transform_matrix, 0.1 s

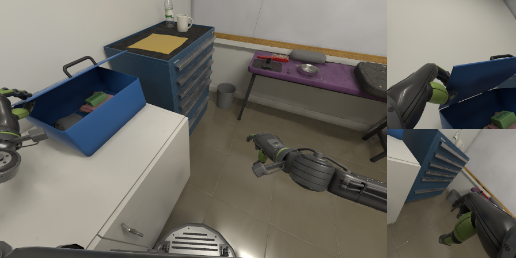R 400 -197 62, 28 8 -96, 94 16 29, 54, tips 15 -1 125, 15 94 125, 7 43 74, -10 41 66, -21 39 60. L 436 532 241, 89 26 -37, -25 -39 -88, 1, tips 15 -41 124, 23 -56 125, 6 -56 124, -10 -42 56, -22 -42 51. Base. Head 3 49. Camera 98 6 519, 66 3 -75, 5 -100 0
right matrix: -0.178 0.944 0.276 0.400 0.984 0.163 0.078 -0.197 0.029 0.285 -0.958 0.062; gripper: 0.054; thumb: 0.015 -0.001 0.125; index: 0.015 0.094 0.125; middle: 0.007 0.043 0.074; ring: -0.010 0.041 0.066; little: -0.021 0.039 0.060
left matrix: 0.373 -0.251 0.893 0.436 -0.883 -0.392 0.258 0.532 0.285 -0.885 -0.368 0.241; gripper: 0.001; thumb: 0.015 -0.041 0.124; index: 0.023 -0.056 0.125; middle: 0.006 -0.056 0.124; ring: -0.010 -0.042 0.056; little: -0.022 -0.042 0.051
base: 0.000 0.000 0.000
head: 0.049 0.850

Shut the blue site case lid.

right matrix: -0.178 0.945 0.275 0.400 0.984 0.163 0.079 -0.197 0.030 0.285 -0.958 0.062; index: 0.015 0.093 0.125; little: -0.020 0.039 0.059
left matrix: 0.366 -0.254 0.895 0.435 -0.891 -0.373 0.259 0.529 0.268 -0.892 -0.363 0.236; gripper: 0.000; thumb: 0.019 -0.050 0.120; index: 0.023 -0.054 0.124; middle: 0.006 -0.054 0.123; little: -0.021 -0.041 0.052
head: 0.048 0.850
